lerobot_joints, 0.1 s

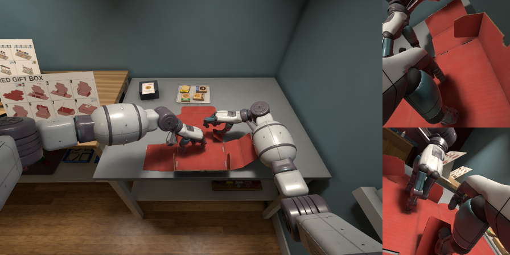R joints 35 16 -10 68 85 -80 -81, 710 -106 56, 9 50 -86, 14 85 51, 29, tips 24 24 135, 25 91 135, 9 54 93. L joints 70 34 -94 90 81 -36 -23, 617 -11 23, 1 0 -100, -26 96 -1, 47, tips 22 -11 153, 22 -102 155, 9 -54 92. Torso joints 568. Base. Head 0 48. Camera 102 0 747, 67 0 -74, 0 -100 0
{"right_j1.pos": 35.2, "right_j2.pos": 15.6, "right_j3.pos": -10.5, "right_j4.pos": 67.7, "right_j5.pos": 84.8, "right_j6.pos": -79.6, "right_j7.pos": -81.1, "right_grip.pos": 24, "right_thumb_x.pos": 24.1, "right_thumb_y.pos": 23.6, "right_thumb_z.pos": 134.9, "right_index_x.pos": 24.6, "right_index_y.pos": 91.0, "right_index_z.pos": 135.0, "right_middle_x.pos": 8.6, "right_middle_y.pos": 54.5, "right_middle_z.pos": 92.7, "left_j1.pos": 70.5, "left_j2.pos": 34.4, "left_j3.pos": -94.1, "left_j4.pos": 90.5, "left_j5.pos": 81.3, "left_j6.pos": -36.2, "left_j7.pos": -23.1, "left_grip.pos": 39, "left_thumb_x.pos": 22.0, "left_thumb_y.pos": -11.1, "left_thumb_z.pos": 153.5, "left_index_x.pos": 22.0, "left_index_y.pos": -102.1, "left_index_z.pos": 154.9, "left_middle_x.pos": 8.6, "left_middle_y.pos": -54.3, "left_middle_z.pos": 91.9, "t1.pos": 568.4, "forward.pos": 0.0, "left.pos": 0.0, "turn_left.pos": 0.0, "pan.pos": -0.1, "tilt.pos": 48.0}

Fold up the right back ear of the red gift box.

{"right_j1.pos": 36.0, "right_j2.pos": 14.9, "right_j3.pos": -13.7, "right_j4.pos": 67.6, "right_j5.pos": 80.0, "right_j6.pos": -77.5, "right_j7.pos": -79.2, "right_grip.pos": 23, "right_thumb_x.pos": 24.3, "right_thumb_y.pos": 24.5, "right_thumb_z.pos": 134.0, "right_index_x.pos": 24.0, "right_index_y.pos": 91.1, "right_index_z.pos": 135.0, "right_middle_x.pos": 8.7, "right_middle_y.pos": 54.5, "right_middle_z.pos": 92.6, "left_j1.pos": 69.9, "left_j2.pos": 34.2, "left_j3.pos": -94.3, "left_j4.pos": 89.6, "left_j5.pos": 81.1, "left_j6.pos": -35.6, "left_j7.pos": -23.7, "left_grip.pos": 39, "left_thumb_x.pos": 21.7, "left_thumb_y.pos": -12.2, "left_thumb_z.pos": 153.7, "left_index_x.pos": 21.3, "left_index_y.pos": -103.2, "left_index_z.pos": 154.3, "left_middle_x.pos": 8.6, "left_middle_y.pos": -54.3, "left_middle_z.pos": 92.1, "t1.pos": 567.1, "forward.pos": 0.0, "left.pos": 0.0, "turn_left.pos": 0.0, "pan.pos": -0.1, "tilt.pos": 48.0}
